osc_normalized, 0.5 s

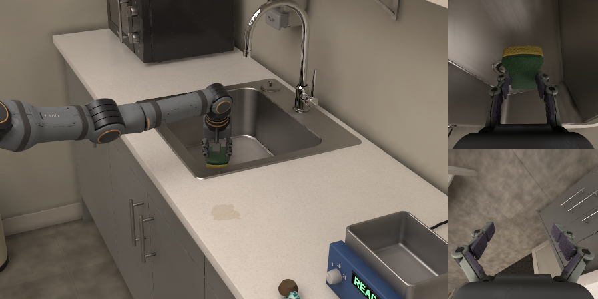R 641 -216 898, 0 0 -100, 0 100 0, 106. L 372 810 852, -13 35 -93, -94 -35 0, 45. Camera 991 -800 1772, -31 83 -46, 94 35 0

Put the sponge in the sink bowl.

[0.003, 0.000, -0.279, 0.000, 0.000, 0.000, -1.00, 0.002, -0.003, -0.277, 0.000, 0.000, 0.000, 0.18]
